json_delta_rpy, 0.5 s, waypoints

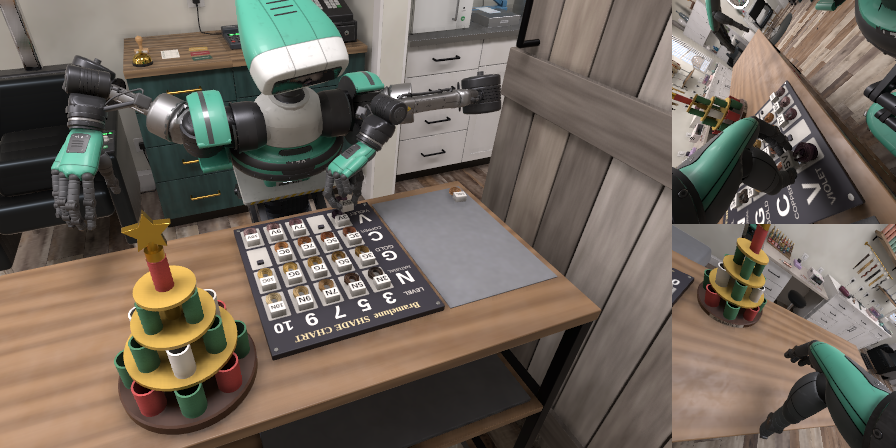R 367 -436 1024, 1 -1 -100, 92 -38 1, 96, tips 15 -12 123, 21 106 124, 4 106 125, -13 107 122, -28 104 102. L 380 47 928, 17 1 -99, -4 100 0, 24, tips 15 -27 124, 24 -66 126, 7 -66 125, -10 -43 56, -22 -41 51. Base. Camera 1183 -271 1503, -75 28 -60, 35 94 0

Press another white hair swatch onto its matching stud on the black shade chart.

{"right": {"position": {"x": -0.2, "y": 0.0, "z": 0.0}, "rotation": {"roll": 0.1, "pitch": 0.0, "yaw": 0.0}}, "left": {"position": {"x": 2.2, "y": -60.1, "z": -21.1}, "rotation": {"roll": -0.4, "pitch": -0.2, "yaw": -2.2}, "grip": 0.09, "thumb": {"thumb_x": 0.4, "thumb_y": -9.0, "thumb_z": -2.1}, "index": {"index_x": -0.7, "index_y": 5.3, "index_z": -1.2}, "middle": {"middle_x": -0.5, "middle_y": 4.2, "middle_z": -2.1}, "ring": {"ring_x": -0.1, "ring_y": -0.4, "ring_z": -0.2}, "little": {"little_x": 0.4, "little_y": -0.1, "little_z": 0.7}}, "base": {"forward": -0.1, "left": 0.0, "turn_left": 0.0}}
